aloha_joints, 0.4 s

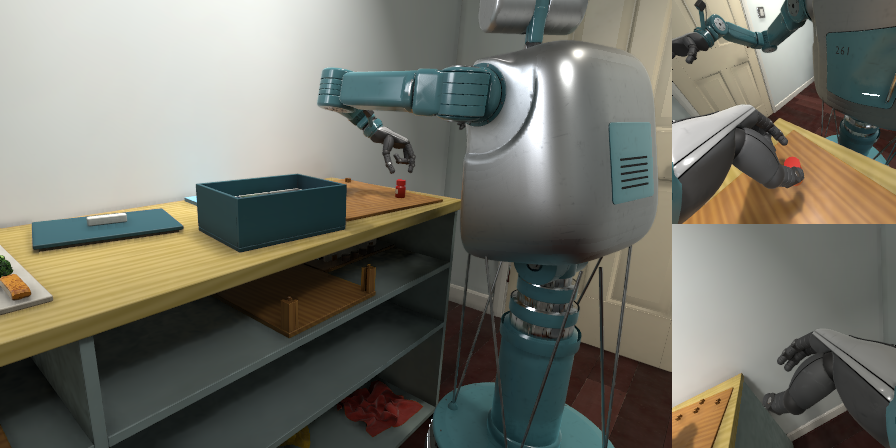R joints 7 67 20 119 85 -43 64, 536 -326 1012, 34 83 -43, 93 -37 0, 48, tips 15 15 124, 24 79 125, 6 78 125. L joints 106 22 -102 75 142 -82 -52, 446 58 894, -48 15 -87, 29 96 0, 26, tips 15 -18 125, 15 -75 125, 6 -44 74. Torso joints 198. Base. Camera -473 930 1068, 79 -55 -27, -57 -82 2
[1.846, 0.379, -1.780, 1.306, 2.481, -1.428, -0.912, 0.27, 0.015, -0.018, 0.125, 0.015, -0.075, 0.125, 0.006, -0.044, 0.074, 0.129, 1.176, 0.348, 2.075, 1.492, -0.749, 1.118, 0.50, 0.015, 0.015, 0.124, 0.024, 0.079, 0.125, 0.006, 0.078, 0.125, 0.198, 0.000, 0.000, 0.000]

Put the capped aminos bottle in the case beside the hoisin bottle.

[1.818, 0.375, -1.784, 1.297, 2.462, -1.415, -0.929, 0.27, 0.015, -0.018, 0.125, 0.015, -0.075, 0.125, 0.006, -0.044, 0.074, 0.131, 1.176, 0.345, 2.074, 1.492, -0.748, 1.118, 0.50, 0.016, 0.014, 0.124, 0.024, 0.079, 0.125, 0.006, 0.079, 0.125, 0.198, 0.000, 0.000, 0.000]
